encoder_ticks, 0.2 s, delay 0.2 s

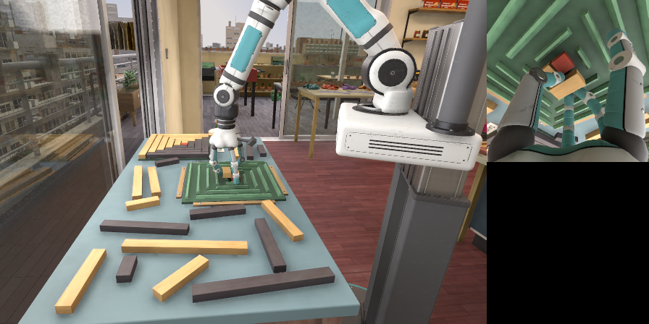R joints -5 36 119 0 25 -18, 506 43 41, 0 0 -100, 92 40 0, 26, tips 0 -22 147, 89 -29 145, 11 17 146, -10 17 146, -89 -29 145. Torso joints 734. Base. Camera 180 906 424, 27 -89 -36, -95 -30 3
1987,2458,3401,2045,2330,1842,26,0,-22,147,89,-29,145,11,17,146,-10,17,146,-89,-29,145,734,0,0,2048

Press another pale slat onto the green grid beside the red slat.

1986,2459,3400,2046,2331,1842,34,0,-29,148,93,-30,143,15,21,146,-15,21,146,-93,-30,144,733,0,0,2048
